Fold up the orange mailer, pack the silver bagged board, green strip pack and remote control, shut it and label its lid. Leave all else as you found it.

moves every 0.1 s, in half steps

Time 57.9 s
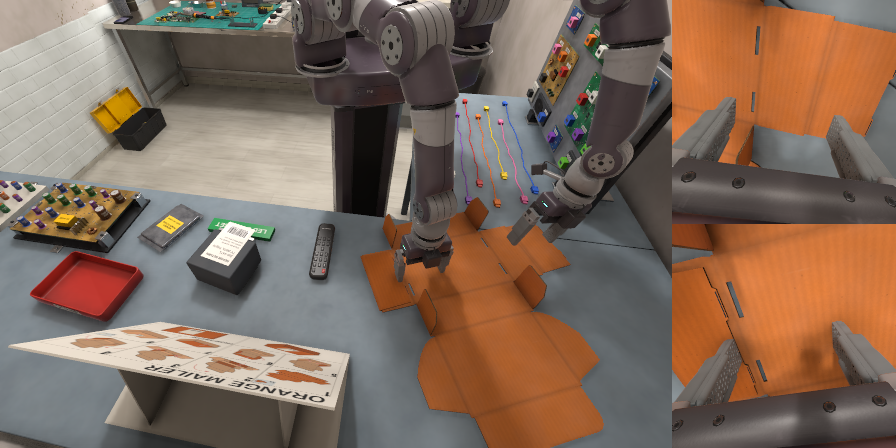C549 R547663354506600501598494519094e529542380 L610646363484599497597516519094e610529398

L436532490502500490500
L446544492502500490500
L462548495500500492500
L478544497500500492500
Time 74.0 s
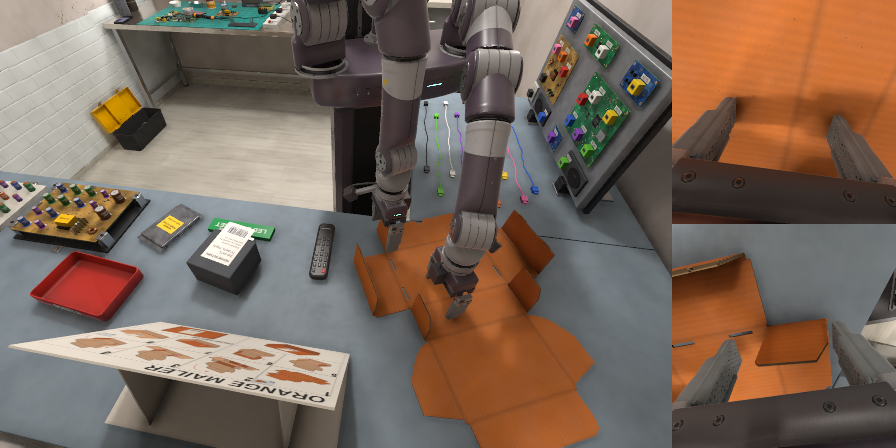C549 R528652377500600501477499597094e522526389 L560662338500600500522500403094e569560391

R551532546 L603480523
R577530541 L607492525
R591526537 L595504523
R591522529 L578512517
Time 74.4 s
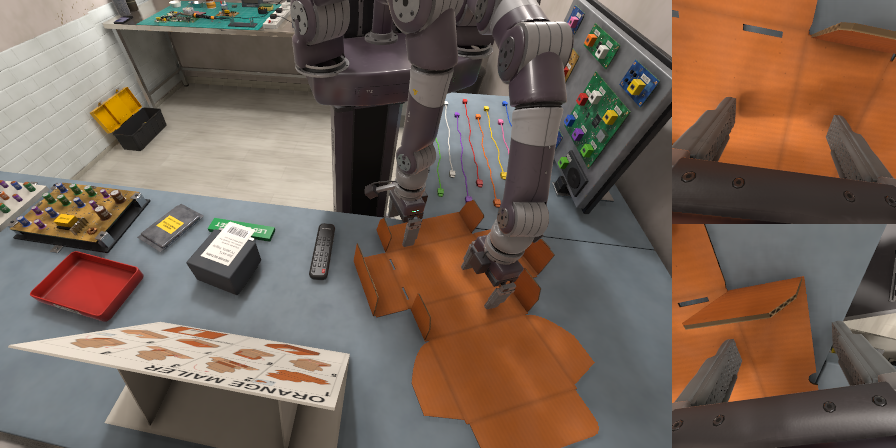C549 R542659386500600500477500597094e536532394 L582660342500600500522500403094e583551389

R563514518 L544522509
R534508509 L516526505
L502518504
L500518506
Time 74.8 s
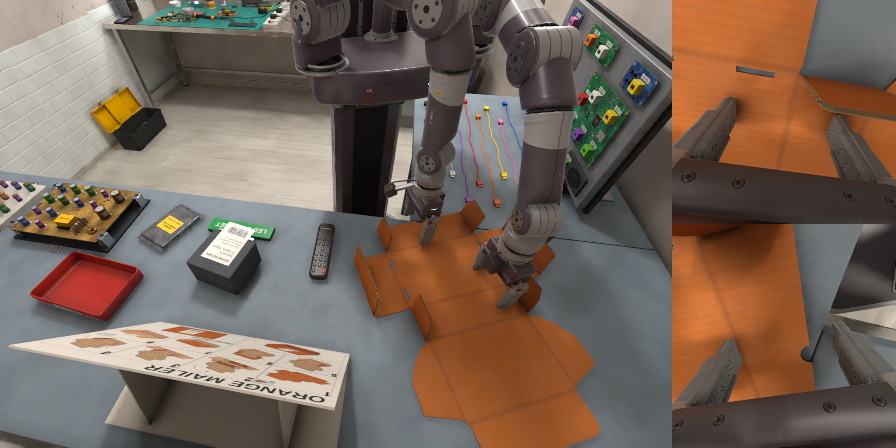C549 R551661389499600500477500597094e542535398 L587662343500600499522499403093e586554389

R502500496
hold
hold
hold
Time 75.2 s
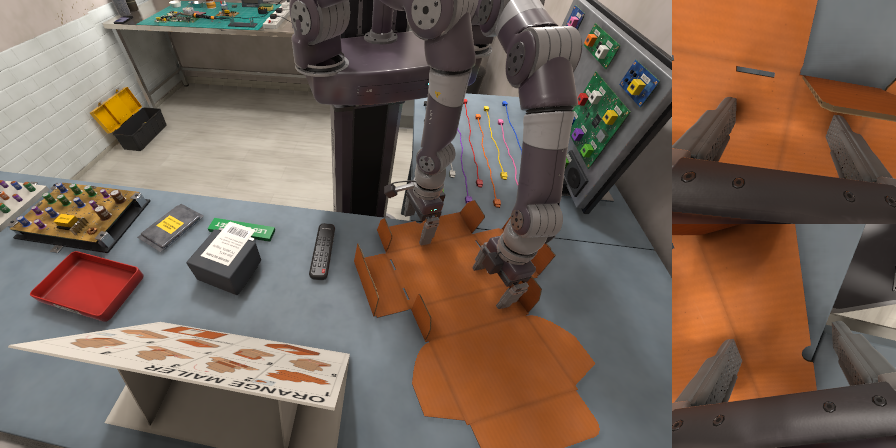C549 R551661388500600500477500597094e542535398 L587663343500600499522499403093e586553389

hold
R502498498
hold
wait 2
R498510486500496500500
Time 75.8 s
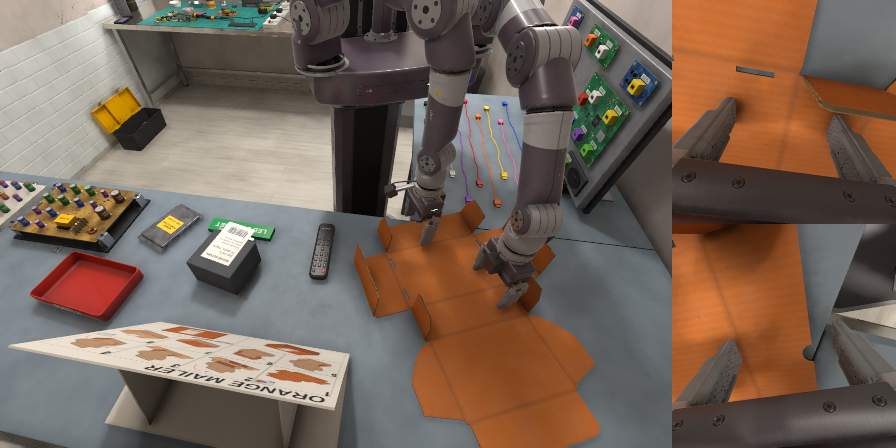C549 R551661388500600500477500597094e542535398 L587663343500600499522499403093e586553389

R497516472500494500500
R499512470500496500500
R503502474
R505486482
